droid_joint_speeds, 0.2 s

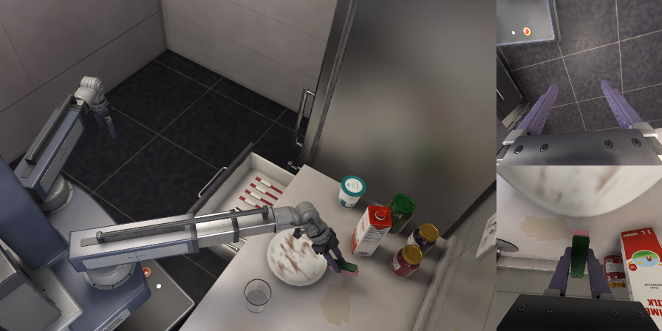R joints 35 96 89 -29 -62 50, 564 -651 247, 14 -61 -78, 98 22 1, 26. L joints 34 2 15 0 -90 -34, 396 403 194, 0 0 -100, 0 100 0, 80. Torso joints 596. Camera -44 -745 1422, 47 39 -79, 68 -73 5

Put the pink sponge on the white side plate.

[-0.27, -0.085, -0.085, -0.27, -0.06, 0.32, 0.79, 0.00, 0.000, 0.000, 0.00, 0.00, 0.00, 0.00, 0.000]
